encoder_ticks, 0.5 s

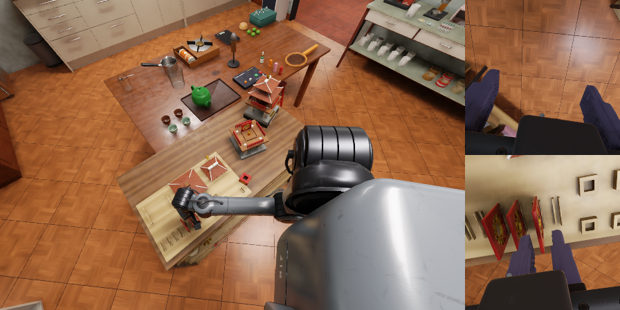R joints -9 2 -8 99 14 -90 34, 375 -221 919, 0 -1 -100, -64 -77 1, 22. L joints -1 -4 43 111 -7 -107 -36, 321 480 1028, 0 0 -100, 0 -100 0, 94. Torso joints 656. Base. Head -80 60. Camera 172 -65 1772, 9 -49 -87, -98 -18 0
1946,2066,1959,3175,2208,1022,2435,22,2036,2003,2535,3308,1964,826,1640,94,656,0,0,2048,1142,2732

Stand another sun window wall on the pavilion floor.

1949,2055,1958,3143,2210,1054,2439,22,2037,2003,2536,3308,1964,825,1639,94,656,0,0,2048,1143,2732
